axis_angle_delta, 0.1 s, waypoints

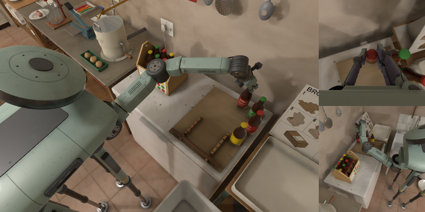R 803 -476 193, 50 -26 -82, -46 -89 0, 27. Base. Camera 42 -525 945, 44 40 -81, 58 -81 -8

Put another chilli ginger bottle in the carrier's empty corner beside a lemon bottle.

position: -0.9 1.7 3.2; rotation: 0.24 -0.46 -0.85 0.3; gripper: 0.1
base: 0.0 0.0 0.0
